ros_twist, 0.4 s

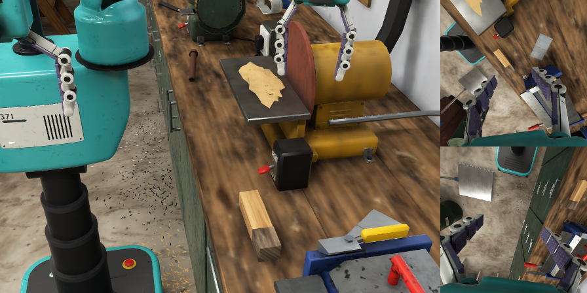R 500 64 1253, 0 0 -100, 0 100 0, 116. L 394 491 1236, -1 -1 -100, 38 92 -1, 78. Camera 1062 211 1567, -81 16 -56, 19 98 1

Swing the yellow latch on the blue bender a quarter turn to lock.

right_twist: {linear: {x: -0.001, y: -0.001, z: 0.000}, angular: {x: 0.00, y: 0.00, z: 0.00}}
right_gripper: {position: 0.116}
left_twist: {linear: {x: 0.203, y: 0.084, z: -0.057}, angular: {x: 0.02, y: 0.00, z: -0.98}}
left_gripper: {position: 0.059}
